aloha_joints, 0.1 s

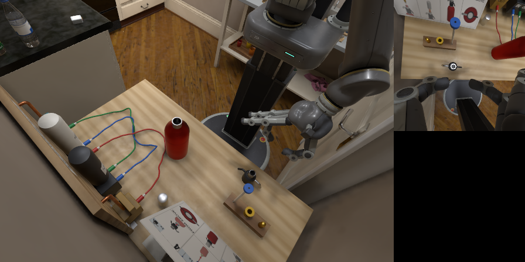R joints -9 34 43 135 114 -52 42, 395 228 247, 34 -18 -93, -3 -98 17, 39, tips 0 -33 158, 30 125 157, 0 30 160, -30 122 159. Torso joints 948. Camera 816 195 792, -46 -29 -84, -63 77 8
[-0.161, 0.601, 0.751, 2.365, 1.985, -0.910, 0.737, 0.26, 0.000, -0.033, 0.158, 0.030, 0.125, 0.157, 0.000, 0.030, 0.160, -0.030, 0.122, 0.159, 0.948]

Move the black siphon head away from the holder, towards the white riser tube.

done
